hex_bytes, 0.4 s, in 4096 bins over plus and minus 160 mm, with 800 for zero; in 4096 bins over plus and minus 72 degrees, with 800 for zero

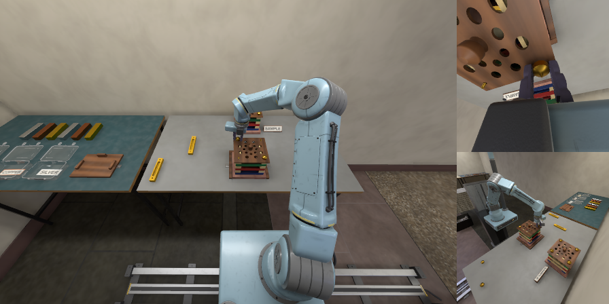R 62 552 582, 0 100 -1, -98 0 22, 24. Base. Camera 713, 0 75 66, 100 0 0

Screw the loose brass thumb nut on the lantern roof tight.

86E8258027FD7FACF0CB9800800800
